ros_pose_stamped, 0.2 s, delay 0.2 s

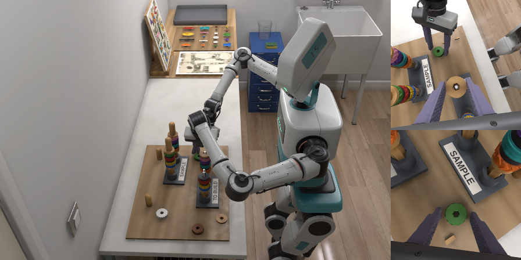R 496 -131 31, 24 29 -93, 77 -64 0, 64. L 461 41 205, -7 -37 -93, -99 16 1, 46. Base. Camera 386 1319 1335, 7 -78 -62, -100 -6 -4
right_pose: {position: {x: 0.4964, y: -0.1311, z: 0.0306}, orientation: {x: -0.888, y: -0.419, z: -0.173, w: 0.081}}
right_gripper: {position: 0.0644}
left_pose: {position: {x: 0.4609, y: 0.0412, z: 0.2050}, orientation: {x: 0.636, y: -0.748, z: 0.120, w: 0.147}}
left_gripper: {position: 0.0457}
base: {forward: 0.0000, left: 0.0000, turn_left: 0.000}

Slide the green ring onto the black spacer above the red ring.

right_pose: {position: {x: 0.4964, y: -0.1312, z: 0.0257}, orientation: {x: -0.889, y: -0.416, z: -0.173, w: 0.080}}
right_gripper: {position: 0.0244}
left_pose: {position: {x: 0.4605, y: 0.0422, z: 0.2010}, orientation: {x: 0.636, y: -0.748, z: 0.120, w: 0.147}}
left_gripper: {position: 0.0357}
